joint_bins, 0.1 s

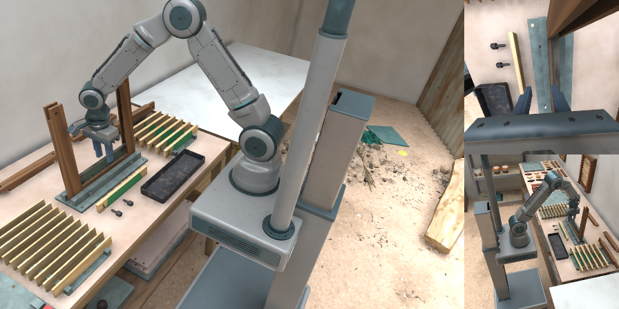R joints -3 36 20 105 -17 42 -57, 535 156 131, 0 -1 -100, 100 -1 0, 36. Torso joints 537. Base. Camera -167 770 827, 30 -74 -60, -89 -45 10

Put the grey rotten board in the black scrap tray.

126 135 126 122 126 126 128 84 128 128 128 128
